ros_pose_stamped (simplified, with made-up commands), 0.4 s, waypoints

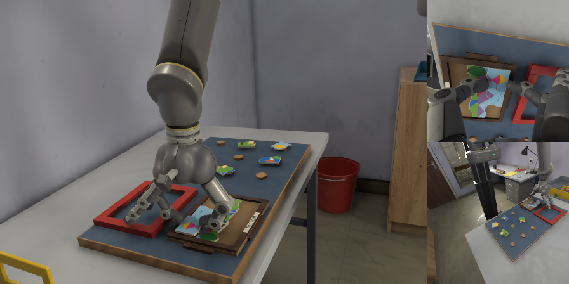R 468 366 802, 4 0 -100, 95 32 4, 33, tips 0 -29 158, 30 119 162, 0 27 160, -30 115 165. Base. Camera 37 768 1182, 62 -70 -35, -77 -63 -9
pose: {position: {x: 0.4683, y: 0.3662, z: 0.8024}, orientation: {x: 0.583, y: 0.812, z: 0.014, w: 0.017}}
gripper: {position: 0.0328}
thumb: {thumb_x: 0.0000, thumb_y: -0.0294, thumb_z: 0.1580}
index: {index_x: 0.0303, index_y: 0.1193, index_z: 0.1618}
middle: {middle_x: 0.0000, middle_y: 0.0267, middle_z: 0.1599}
ring: {ring_x: -0.0303, ring_y: 0.1150, ring_z: 0.1649}
base: {forward: 0.0000, left: 0.0000, turn_left: 0.000}

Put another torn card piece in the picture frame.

pose: {position: {x: 0.4682, y: 0.3663, z: 0.7998}, orientation: {x: 0.582, y: 0.813, z: 0.014, w: 0.017}}
gripper: {position: 0.0294}
thumb: {thumb_x: 0.0000, thumb_y: -0.0283, thumb_z: 0.1580}
index: {index_x: 0.0303, index_y: 0.1195, index_z: 0.1618}
middle: {middle_x: 0.0000, middle_y: 0.0253, middle_z: 0.1597}
ring: {ring_x: -0.0303, ring_y: 0.1160, ring_z: 0.1639}
base: {forward: -0.0001, left: 0.0000, turn_left: 0.000}
